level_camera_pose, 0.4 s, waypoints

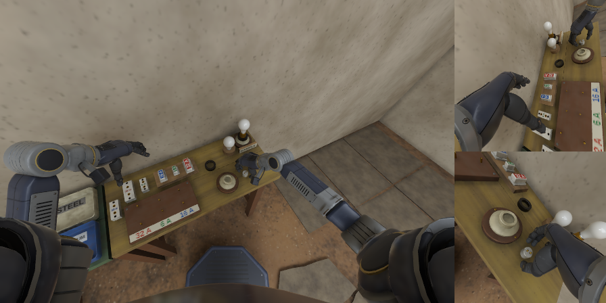R 82 713 372, 0 100 0, -77 0 64, 44, tips 15 17 124, 24 76 125, 6 76 125, -10 40 66, -21 39 60. L -299 492 275, 0 100 0, -42 0 -91, 96, tips 15 12 123, 21 -106 124, 4 -106 125, -13 -107 122, -28 -104 102. Base. Head 0 55. Camera 737, 0 83 56, 100 0 0
R521678343500600500423500564044t500500500i500500500m500500500r500500500l500500500 L425623319500600500458500409096t500500500i500500500m500500500r500500500l500500500 B500500500 E500500

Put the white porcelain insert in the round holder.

R521678343500600500423500563038t500505500i500496500m500496500r499500500 L425623319501600500458500409096 E501500
